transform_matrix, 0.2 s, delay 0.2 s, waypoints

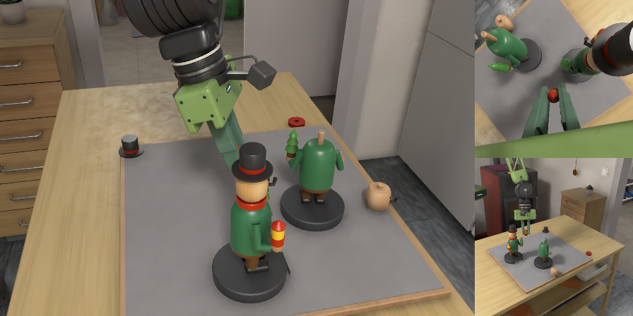R 849 -143 960, 24 -24 -94, -70 -71 0, 17. Camera 576 -571 1319, 44 70 -56, 85 -53 0
matrix: 0.672 -0.701 0.239 0.849 -0.659 -0.713 -0.238 -0.143 0.337 0.002 -0.941 0.960; gripper: 0.017

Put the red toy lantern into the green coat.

matrix: 0.749 -0.606 0.268 0.869 -0.569 -0.796 -0.206 -0.145 0.338 0.002 -0.941 0.983; gripper: 0.012
